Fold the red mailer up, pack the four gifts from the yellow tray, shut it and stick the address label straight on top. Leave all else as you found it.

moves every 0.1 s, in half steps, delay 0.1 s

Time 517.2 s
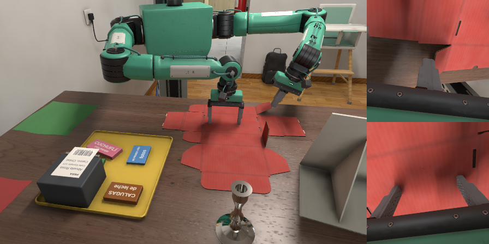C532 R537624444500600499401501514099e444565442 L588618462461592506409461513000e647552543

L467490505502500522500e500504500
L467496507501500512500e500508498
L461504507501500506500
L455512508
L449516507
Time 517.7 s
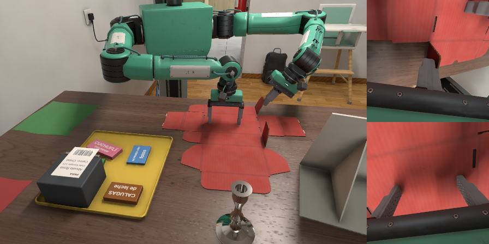C532 R537624444500600500401501514099e444564442 L579617463446584508417446512000e646554543

L447518507
L445526509500500498500
L447530509500500496500
L467518505
L492502501498500498500
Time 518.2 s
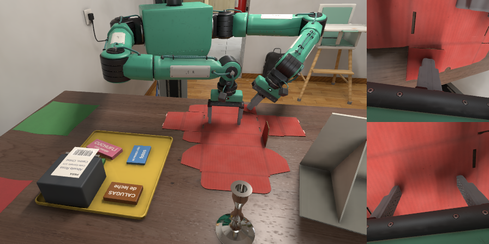C532 R537624444500600500401501514099e444564442 L564623465447585508416447512000e645556536

L510482501497500488500e496476496
L525458494496500474500
L530442479495500467500
L528440460495500467500
L523442444497500466500
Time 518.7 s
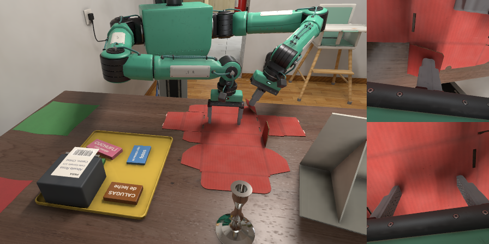C532 R537624444500600499401501514099e444564442 L568616463462592505409462514000e643548535

L517448439497500468500
L510466461498500480500e475466464
L503488488
hold
L500498500
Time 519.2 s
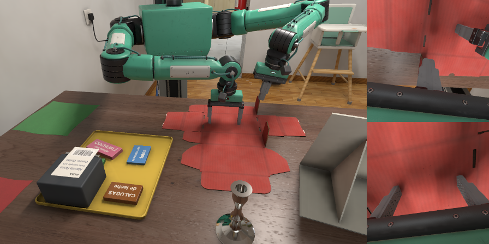C532 R537624444500600500401501514099e444565442 L572605452483598503403483514000e637539525

hold
hold
R498504502502502500460 L498500500498500500540
R494490501502502500460 L498500500498500500540
R468464497500500500460 L498498502500500500540
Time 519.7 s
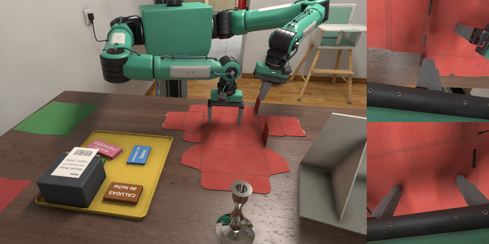C532 R537624444500600500401500514099e444565442 L572605452483598502403483514001e638539525

R440440495498498500460 L492498501500500498540
R421450487500498500460 L465508489499500490540
R412474478500500500462e418484497 L438522476497500484539
R406494470500500500500e414492500 L424530469498498480500
R410502472e417500505 L428534471498498482500
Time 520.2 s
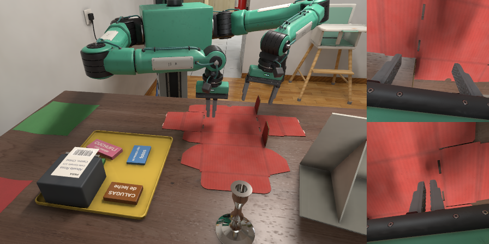C532 R521615440501600500401501513000e427559441 L565607449489599501402489514100e633537517

R418506475 L440548471497500488500
R432508476 L456560472499500492500e453514442
R446510477 L477558484
R454510480 L492550495498500500500
R459510482 L500538500
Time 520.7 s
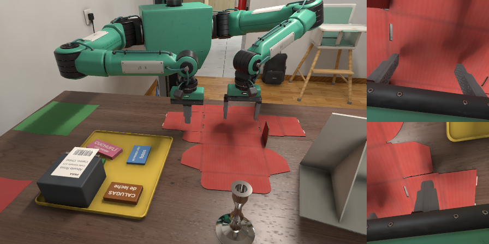C532 R501616433501600500401501513000e408560443 L551621441500600501401500514100e619539500

R465514483 L500524502
R477528486 L500518502
R489540491
R498532496
R500518498
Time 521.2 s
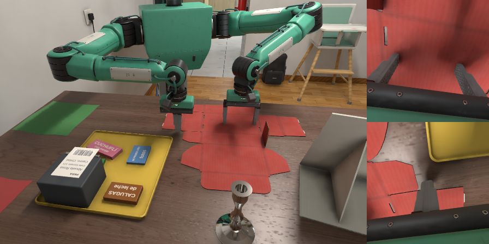C532 R493623429500600500401500513000e401564444 L551625441500600499401500513100e619541499

R500508500
R500502500
hold
hold
R510502499
R518502496
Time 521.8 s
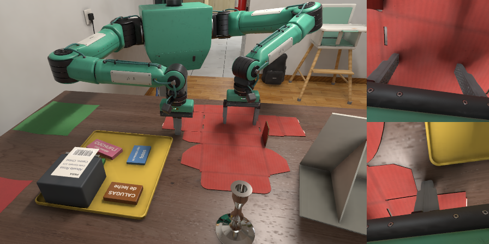C532 R493625428500600500401500513000e401565445 L551625441500600499401500513100e619541499

R525502494
R522502496
R516502497e518498496
R514500497500500496500e506498499
R514488499498500482500e477504506
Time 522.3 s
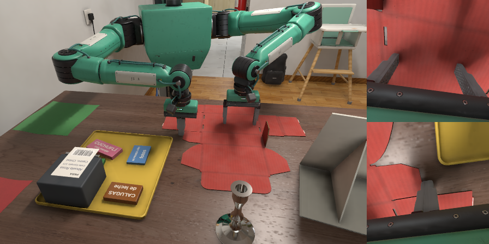C532 R496625427499600500401499513000e406565443 L551625441500600499401500513100e619541499

R514474501495500467500e451508514 L498518502
R516468501496500459500
R520470502496500457500
R528474501494498459500
R534480499494498459500
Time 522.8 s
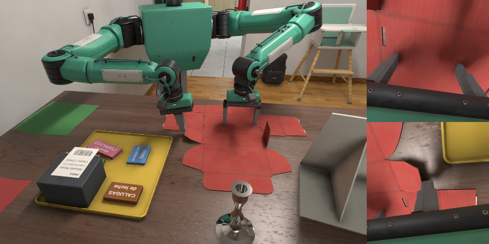C532 R498619427525597497404525513000e394567447 L551625441500600499401500513101e619541499

R538486499495500463500
R538494499497500470500
R542502500500498478500
R541502496499500486500
R539502495e523504490
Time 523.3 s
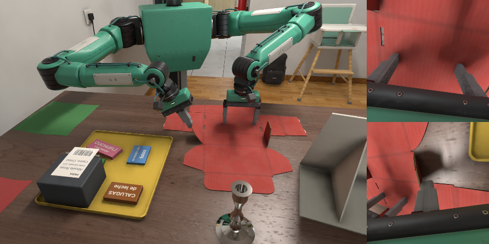C532 R507616426552585494415552511000e388574450 L551625441500600499401500513100e619541499

R543510496
R551516495
R553520495
R553526495
R551530495500500502500
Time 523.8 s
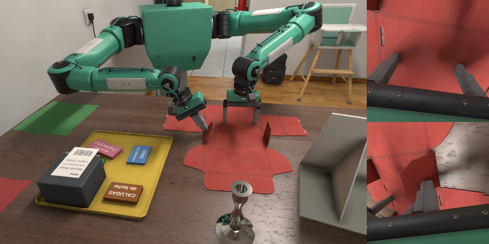C532 R519619424554584493417554511000e398576447 L551625441500600499401500513100e619541499

R532520497
R508504499500500502500
R484488505501500506500
R463470511501500512500e484466499
R467472507501500510500
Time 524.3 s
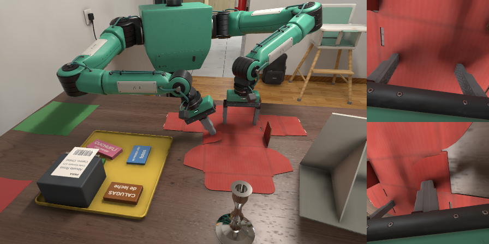C532 R524621424550586493415551512000e405576445 L551625441500600499401500513100e619541499

hold
hold
hold
R500500502
hold
R489492507500500504500
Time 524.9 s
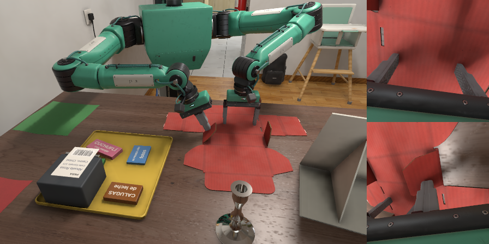C532 R520618425546588494412547512000e403572445 L551625441500600499401500513100e619541499

R470478517501500512500
R459474526503500516500
R463480533502500518500
R469486535502500518500
R471488538502500518500
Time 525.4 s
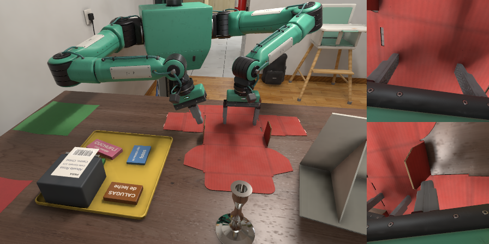C532 R513614430537593495408537512000e400567445 L551625441500600499401500513100e619541499

R472494542504500518500
R478496542503500516500
R482500543503498514500e508484497
R484504547503498512500e508484497
R488508547501500510500 Le498510496
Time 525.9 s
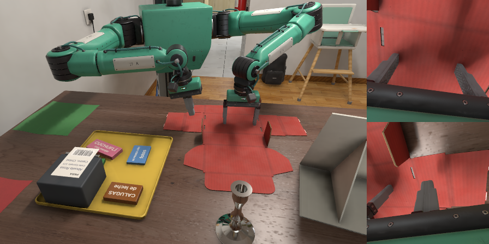C532 R506612441522598497403522513000e401562444 L551625441500600499401500513100e619541499

R490508545501500508500e512498497
R490510545501500508500e510506497 Le497504494
R490512545501500508500
R490508545501500508500
R490512547503500510500
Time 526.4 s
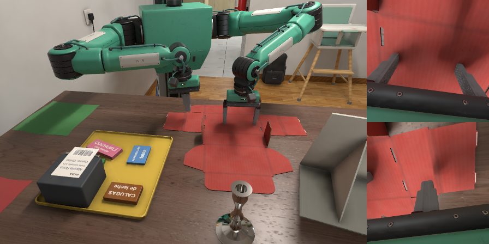C532 R503614454514599498402514513000e403561444 L551625441500600499401500513100e619541499

R490510545503500510500
R490508545501500508500
R488510547501500508500
R490510545501500508500
R494518540501500508500
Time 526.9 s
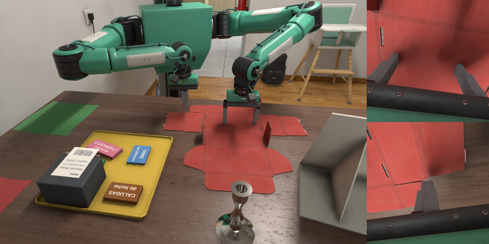C532 R500618467505600499401505513000e408562443 L551625441500600499401500513100e619541499

R499532528501500506500e520508496
R503536516502500504500e516514497
R501526506
R500514502
hold
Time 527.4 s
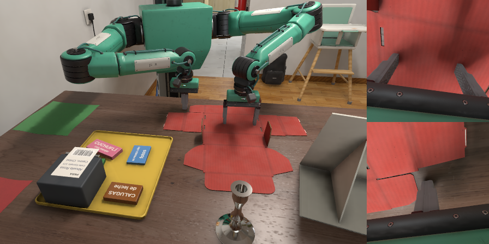C532 R499625473500600500401500513000e412565442 L551625441500600499401500513100e619541499

hold
R508502497500498500500
R519502492
R525502490500498500500
R523502492
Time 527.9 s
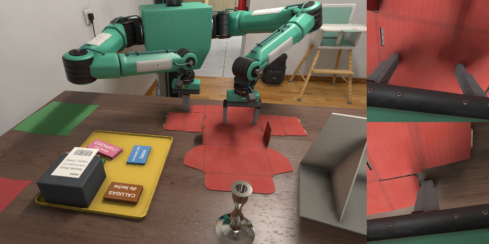C532 R502625473500600500401500512000e414565442 L551625441500600499401500513100e619541499

R517502493500498498500
R515500493499498494500
R515486493498500482500
R514472495495500467500
R514468495494500459500
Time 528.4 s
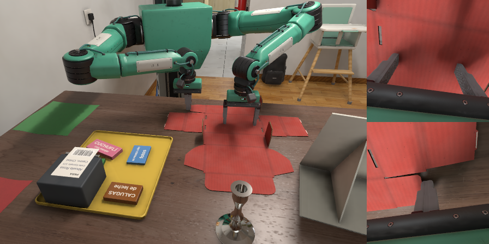C532 R504623472506600500401506511000e414565442 L551625441500600499401500513100e619541499

R516472495494502457500
R525476494496502457500
R531480495496500459500
R535486493495500463500e465526515
R530488497495500471500e477520510
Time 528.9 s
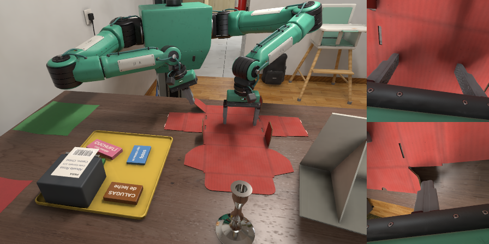C532 R509617471542591496410542510000e398570446 L551625441500600499401500513100e619541499

R530490499496500480500e496518504
R532496497499500486500
R539506495
R545514496
R551518497
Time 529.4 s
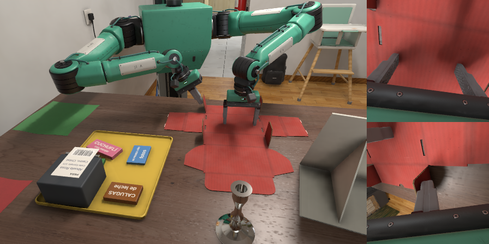C532 R519616470554584494417554510000e399575446 L551625441500600499401500513100e619541499

R553518495
R553526495500500502500e555514491
R551530495e555510493
R532520499500500502500e535506495
R506504501500500502500e510502499
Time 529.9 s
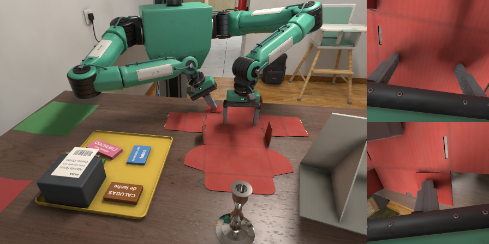C532 R532622469553585494416553510000e414579444 L551625441500600499401500514100e619541499

R487488509499500506500
R466468517501500510500
R456458520503500514500
R456462522502500518500
R461470527502500520500
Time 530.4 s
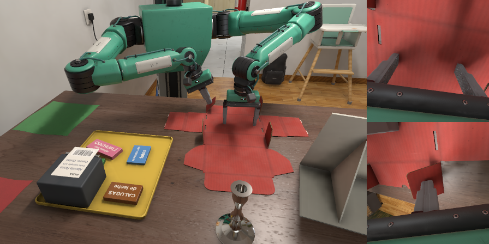C532 R525616472544589495411545510000e414573443 L551625441500600499401500514100e619541499

R467476531502500524500
R471482534502500526500
R475484534501500528500e543460494
R491492531499500530500e565456494
R511500529495500532500e593462498
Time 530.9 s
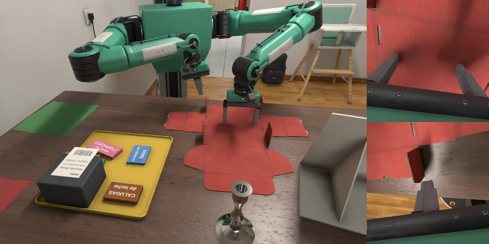C532 R517610481522597496403523511000e421563441 L551625441500600499401500514100e619541499

R526506528491502533500
R530508527489502529500
R521504516492500517500
R506500505
hold
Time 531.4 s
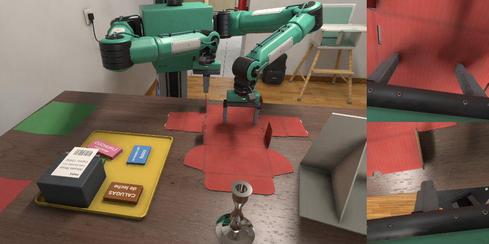C532 R523612487499599489401500511000e445555442 L551625441500600499401500514100e619541499

hold
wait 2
R500500500
R500502498
hold
hold
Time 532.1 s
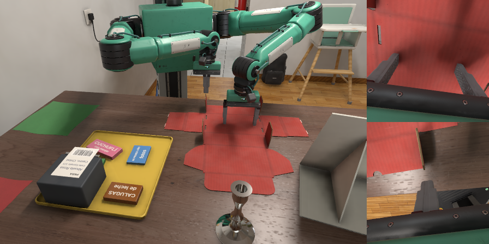C532 R523612486499599489401500511000e445555442 L551625441500600499401500514100e619541499

hold
R502514498500502500500
R507530495
R505530488500502500500
R499522484500502500500
R499510488
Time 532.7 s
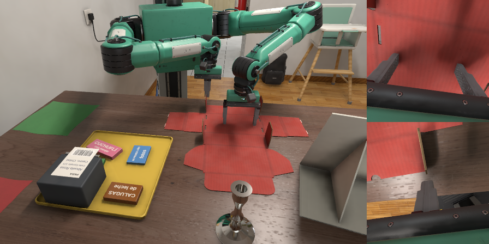C532 R524617485499599489401500512000e446558442 L551625441500600499401500514100e619541499

R498498496
R499480492
R497464484
R496460474
R495466467
